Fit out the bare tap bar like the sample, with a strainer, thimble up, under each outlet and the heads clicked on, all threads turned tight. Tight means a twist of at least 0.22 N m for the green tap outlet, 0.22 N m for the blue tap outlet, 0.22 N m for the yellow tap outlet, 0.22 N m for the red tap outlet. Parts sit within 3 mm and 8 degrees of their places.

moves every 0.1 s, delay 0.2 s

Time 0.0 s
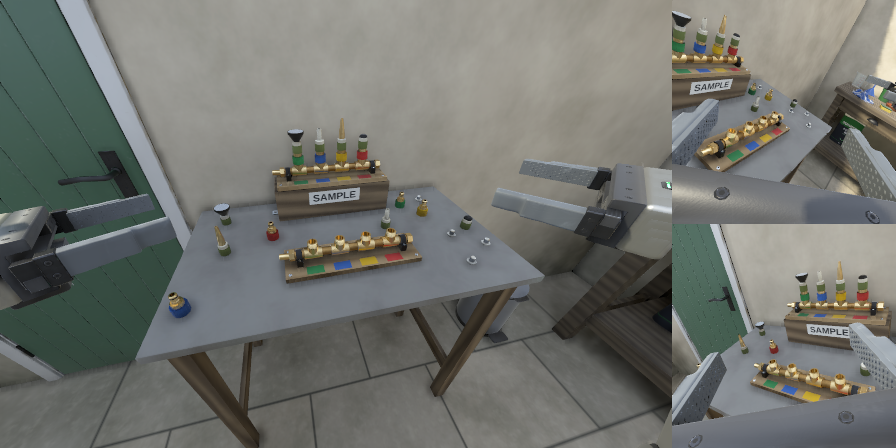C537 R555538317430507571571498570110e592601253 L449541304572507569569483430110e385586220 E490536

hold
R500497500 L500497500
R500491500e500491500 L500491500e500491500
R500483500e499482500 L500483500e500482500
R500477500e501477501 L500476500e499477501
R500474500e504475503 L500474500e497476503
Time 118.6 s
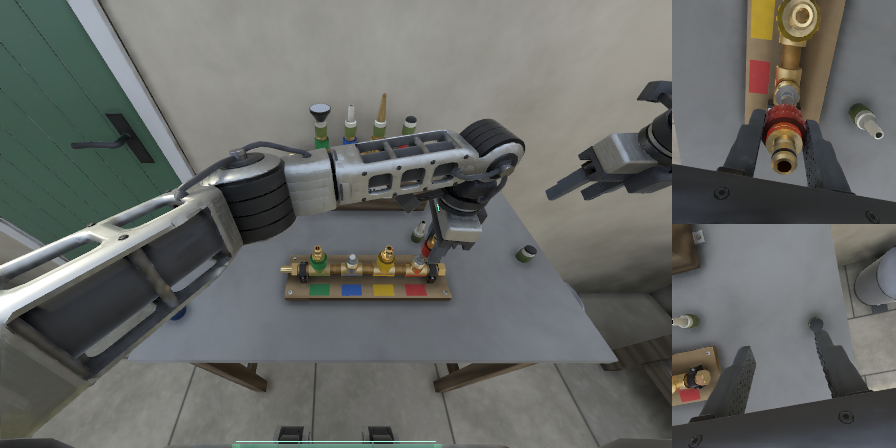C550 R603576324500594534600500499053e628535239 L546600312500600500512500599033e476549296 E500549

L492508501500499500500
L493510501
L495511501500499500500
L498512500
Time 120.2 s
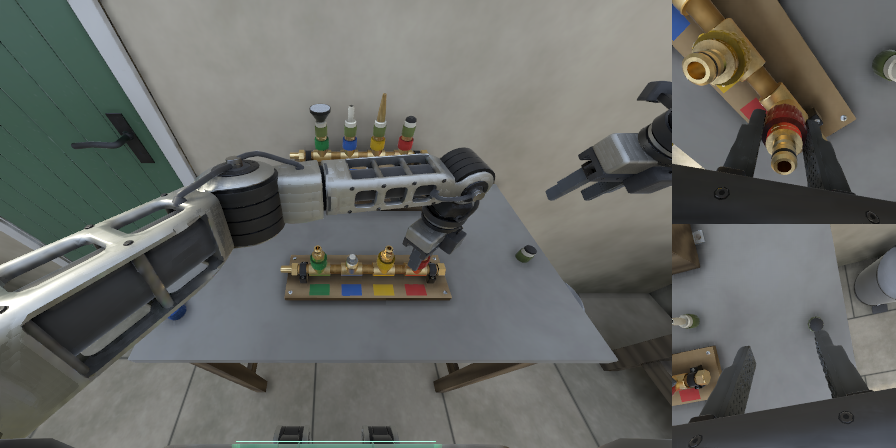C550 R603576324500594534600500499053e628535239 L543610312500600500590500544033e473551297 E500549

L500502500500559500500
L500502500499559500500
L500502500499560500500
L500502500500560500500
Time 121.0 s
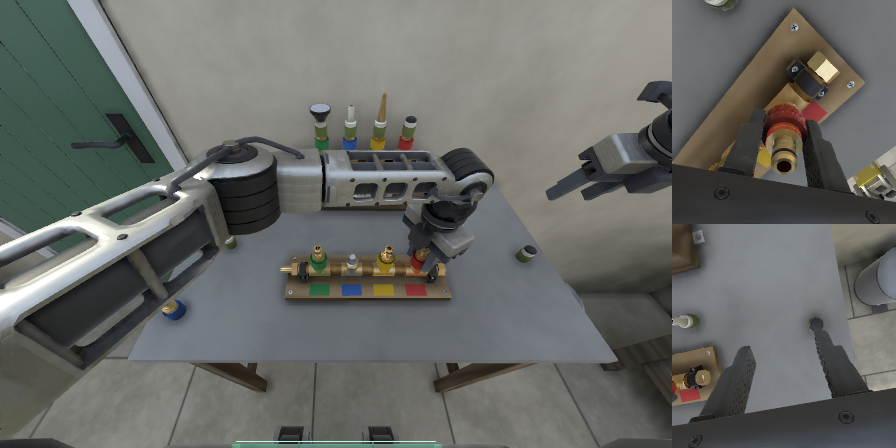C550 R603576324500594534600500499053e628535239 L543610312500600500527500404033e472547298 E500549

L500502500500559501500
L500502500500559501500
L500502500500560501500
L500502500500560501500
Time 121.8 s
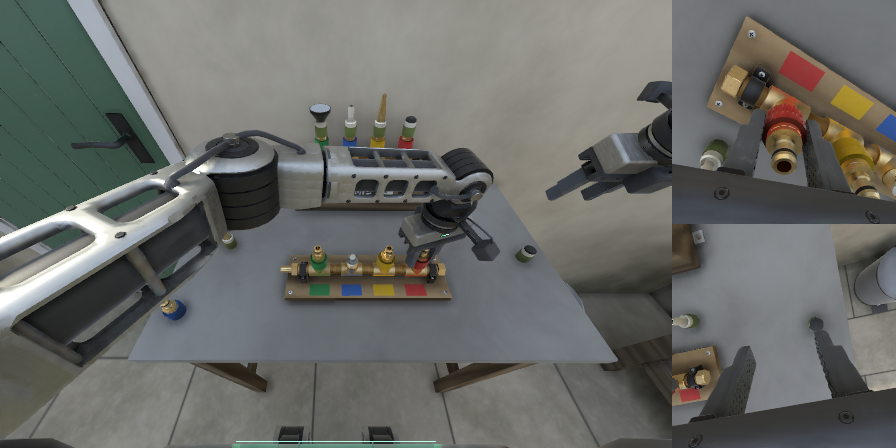C550 R603576324500594534600500499053e628535239 L543610313500600500400500503033e473546298 E500549

L501502500500559500500
L501502500501559500500
L501502500501556500500
L500502500501535500500
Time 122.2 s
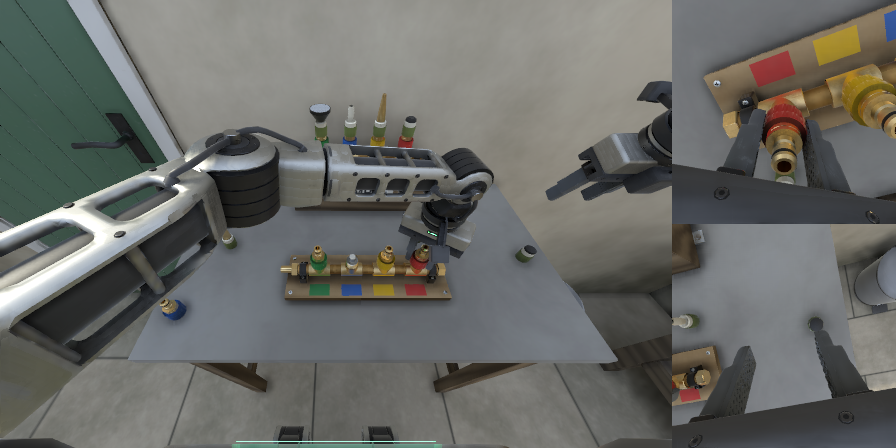C550 R603576324500594534600500499053e628535239 L543610312500600500438500579033e473545298 E500549

L500502500500513500500
hold
hold
L500502500501500500513
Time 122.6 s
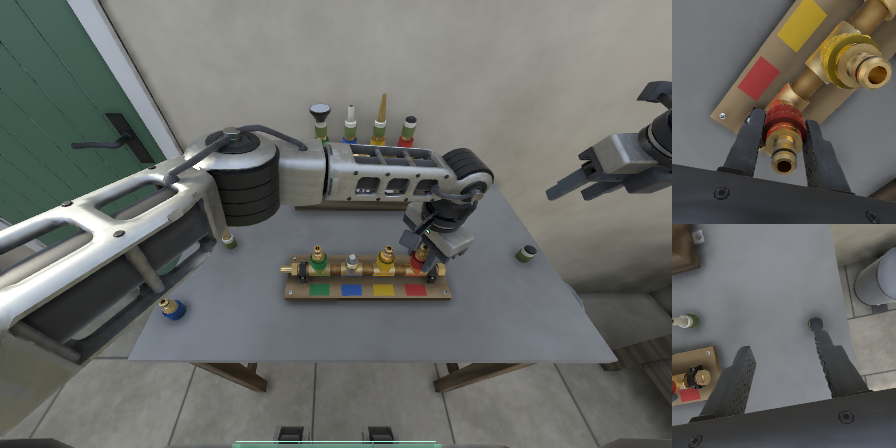C550 R603576324500594534600500499053e628535239 L543610313500600500456500590033e473544298 E500549

hold
hold
hold
L500500500500496500500
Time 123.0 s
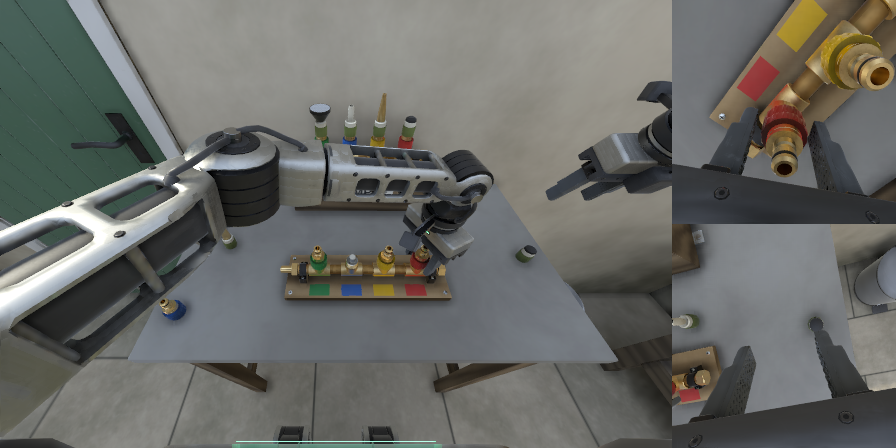C550 R603576324500594534600500499053e628535239 L543611312500600500456500590046e473544298 E500549

L500499500500476500500
L500498500500454500500
L500498500500444500500
L500498500500442500500e499505499
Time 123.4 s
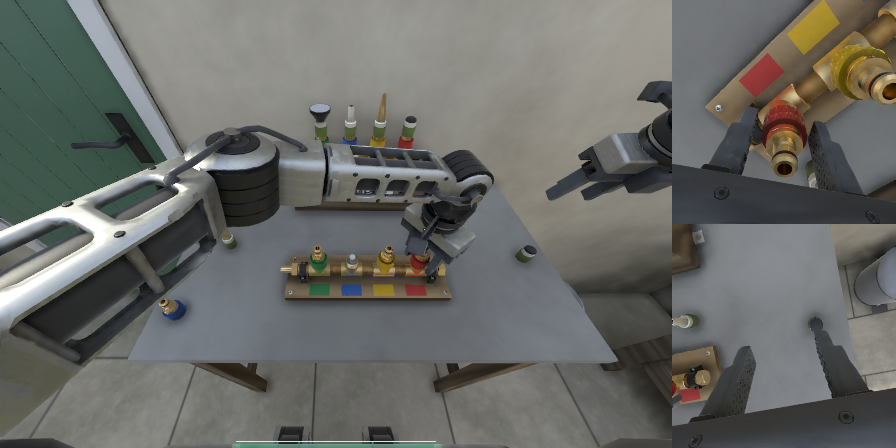C550 R603576324500594534600500499053e628535239 L543610312500600500427500569046e473544298 E500549

L500499500500441500500
L500500500500441500500
L500500500500441500500
L500500499500441500500
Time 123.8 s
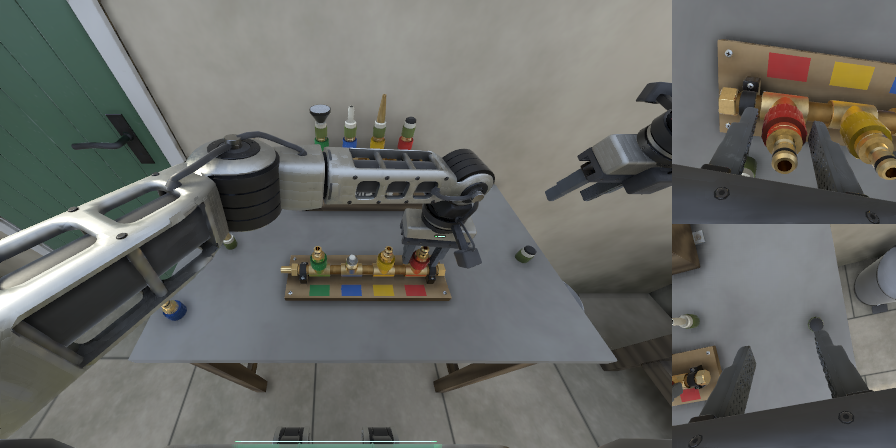C550 R603576324500594534600500499053e628535239 L543610312499600500401499488046e473546298 E500549

L500501500500441500500
L500501500500441500500
L500500500500441500500
L500500500501442500500
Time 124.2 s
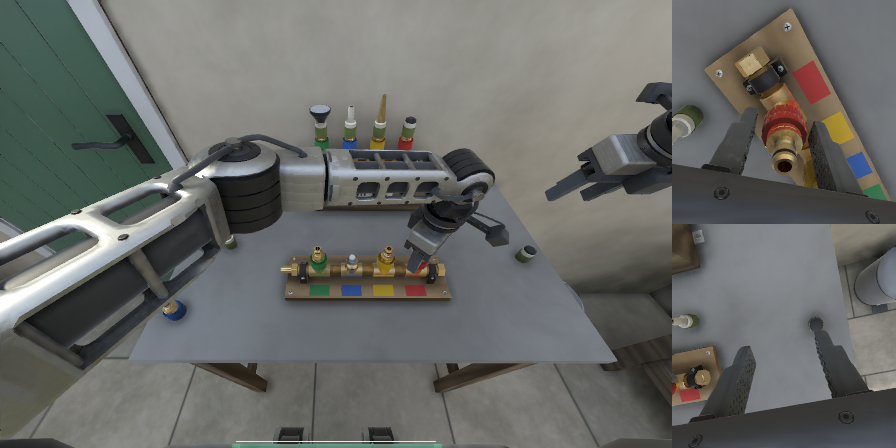C550 R603576324500594534600500499053e628535239 L543611312499600500446499416046e473547297 E500549

L500500500501442500500
L500500500500441500500
L500500500500441500500
L500500500500441500500
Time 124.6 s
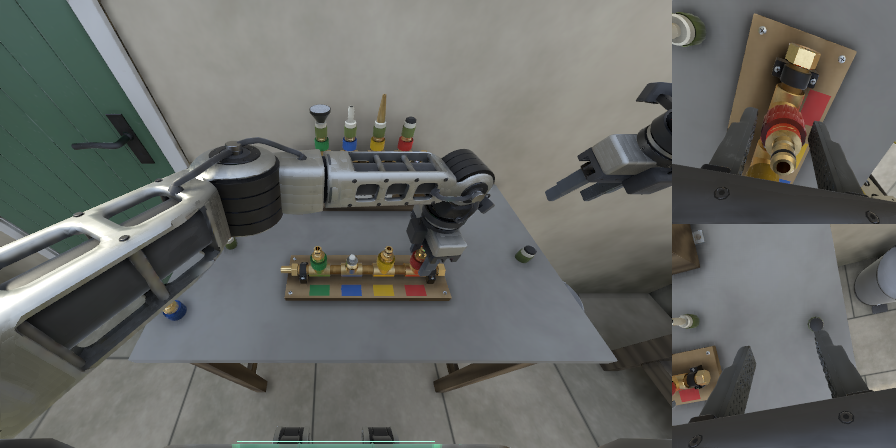C550 R603576324500594534600500499053e628535239 L543610312500600500541500409046e473548297 E500549

L500500500500441500500
L500500500500441500500
L500500500500441500500e499507499
L500500500501442500500
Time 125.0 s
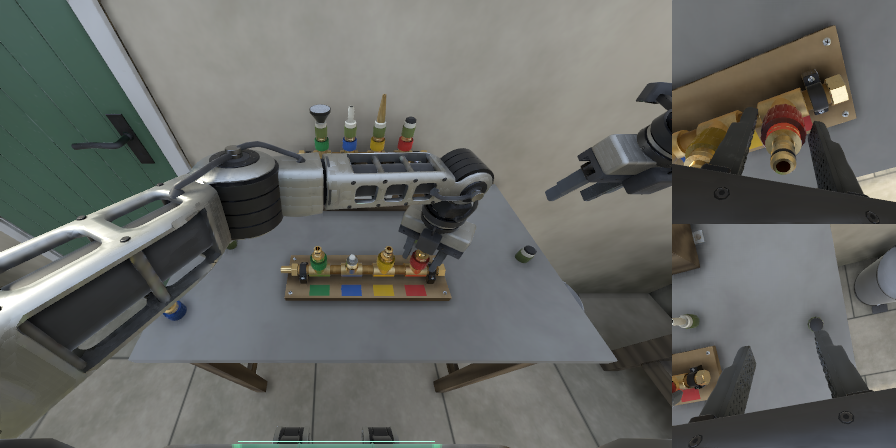C550 R603576324500594534600500499053e628535239 L543610312500600499596500473046e472549297 E500549

L500500500500442500500
L500500500500445500500
L500500500500465500500
L500500500
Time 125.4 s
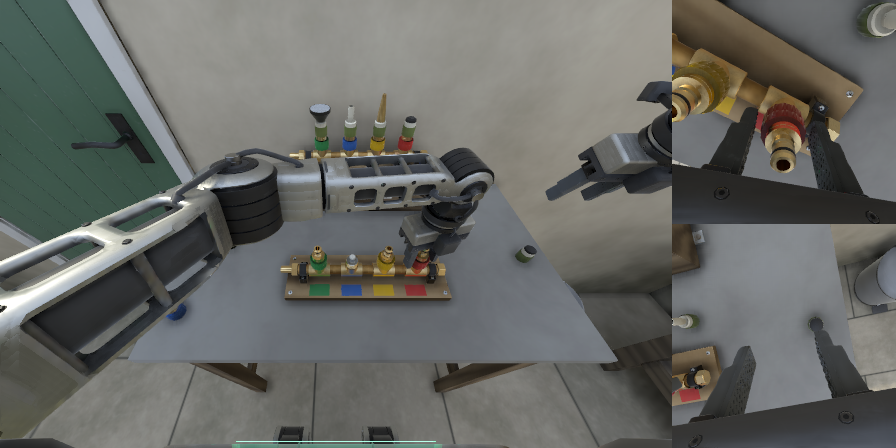C550 R603576324500594534600500499053e628535239 L543610312500600500586500552046e472552297 E500549

hold
L500500500500500500500
L500500500
L500500500500500500460
L500500500500500500460
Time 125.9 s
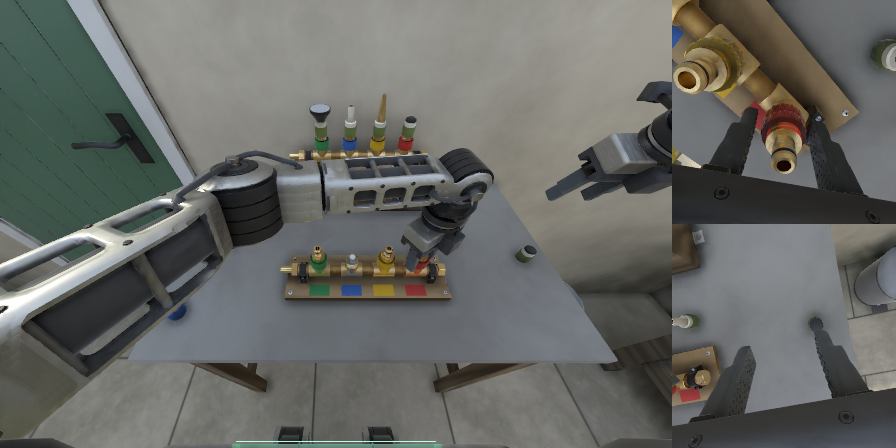C550 R603576324500594534600500499053e628535239 L543610312501600500583499555046e472552297 E500549

L500500500500500500460
L500500500500500500490
L500500500500504500490
L500500500500525500490
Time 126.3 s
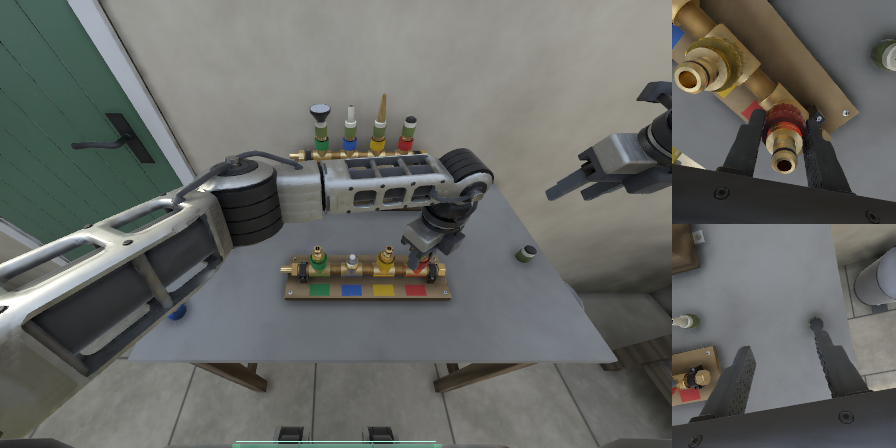C550 R603576324500594534600500499053e628535239 L543610312501600500584500555034e472552297 E500549

L500500500500547500500
L500500500500556500500
L500500500500558500500
L500500500500559500500
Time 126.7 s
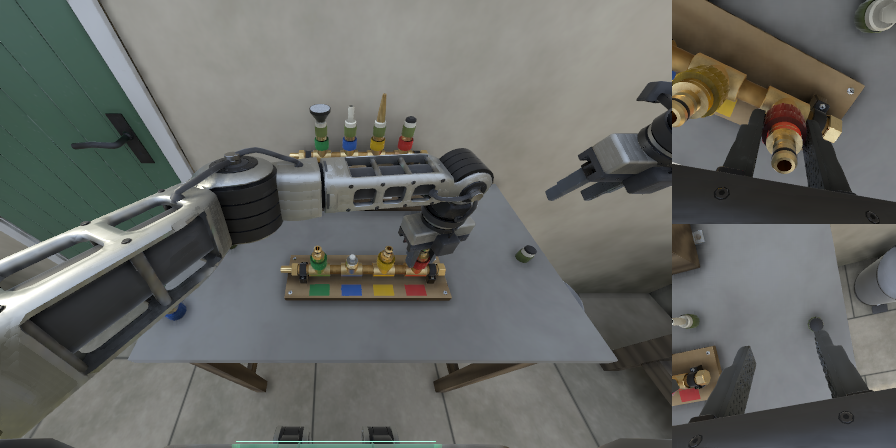C550 R603576324500594534600500499053e628535239 L543610312500600500600500501034e472550297 E500549

L500500500500559500500
L501500500500559500500
L501500500500559500500
L501500500500559500500
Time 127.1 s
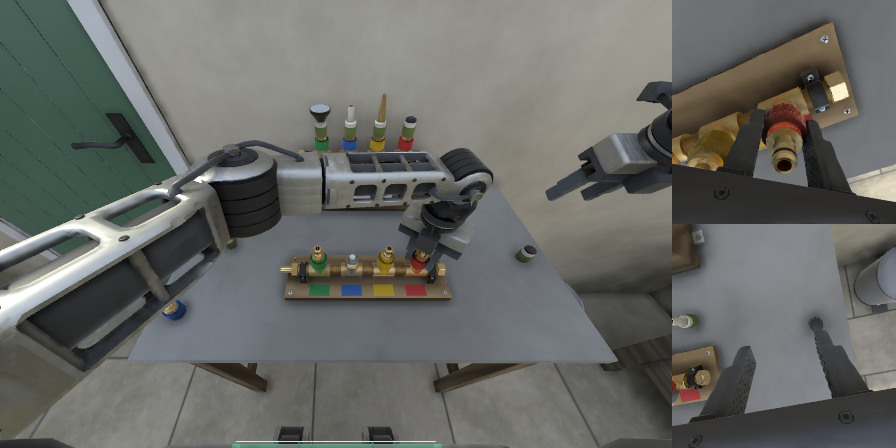C550 R603576324500594534600500499053e628535239 L543610312500600500556500417034e472548298 E500549

L501500500500559500500
L501500500500559500500
L501500500500559500500
L501500500500559500500
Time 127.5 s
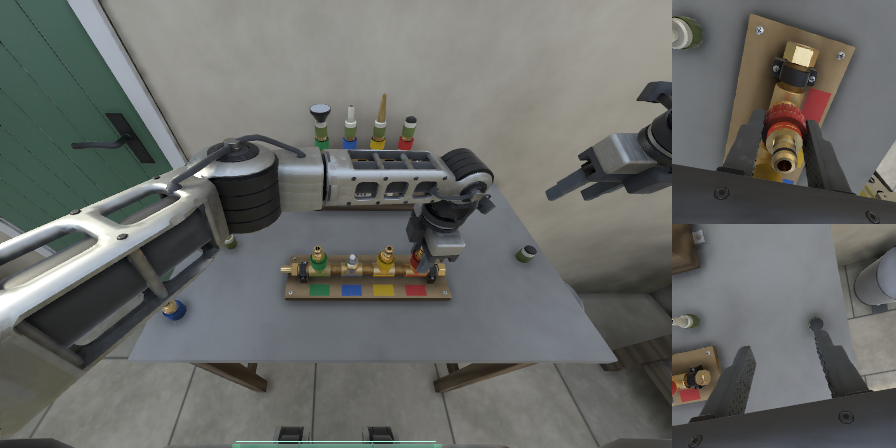C550 R603576324500594534600500499053e628535239 L543610312500600500482500402034e473547298 E500549

L501500500500559500500
L501500500500559500500
L501500500500559500500
L501500499500559500500
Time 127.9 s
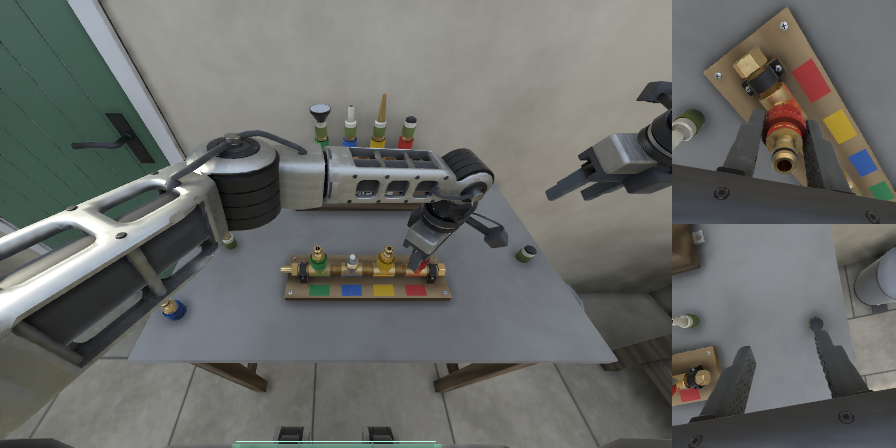C550 R603576324500594534600500499053e628535239 L543610312500600500413500451034e473545298 E500549

L500500499500559500500
L500500499500559500500
L500500499500559500500
L500500499500559500500
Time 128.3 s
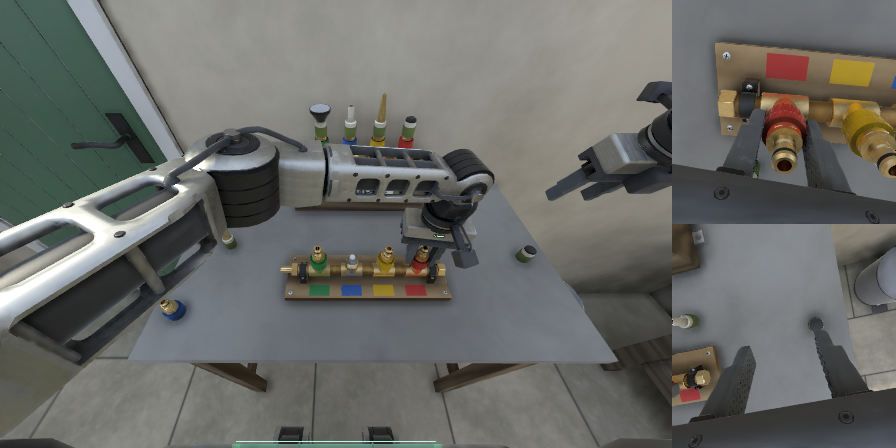C550 R603576324500594534600500499053e628535239 L543610312500600500411500546034e473544298 E500549

L500500500500555500500e500503500
L500500500500534500500
L500500500500512500500
hold
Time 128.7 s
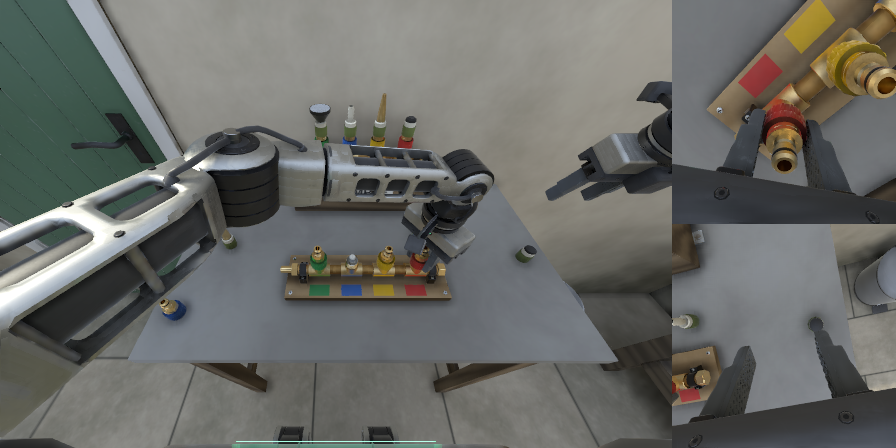C550 R603576324500594534600500499053e628535239 L543610312500600501454500589034e473545298 E500549

hold
L500500500500500500512
hold
hold
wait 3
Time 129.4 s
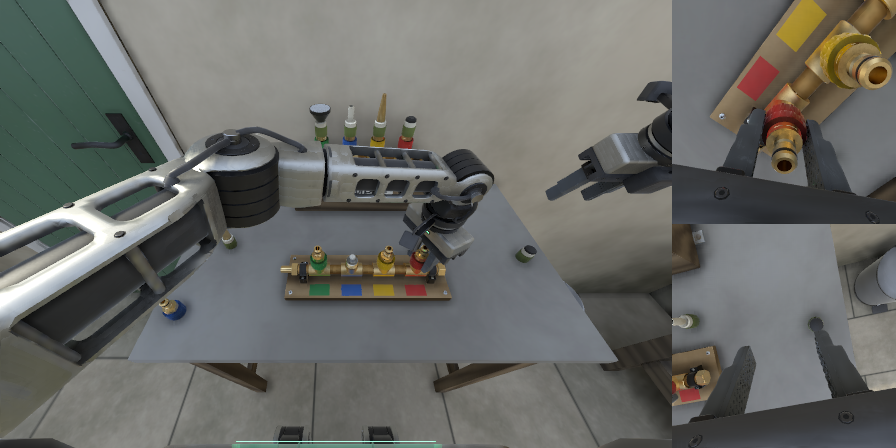C550 R603576324500594534600500499053e628535239 L543610312500600501456500590046e473545298 E500549

L500500500500496500500
L500500500500476500500
L500500500500454500500
L500500500500443500500
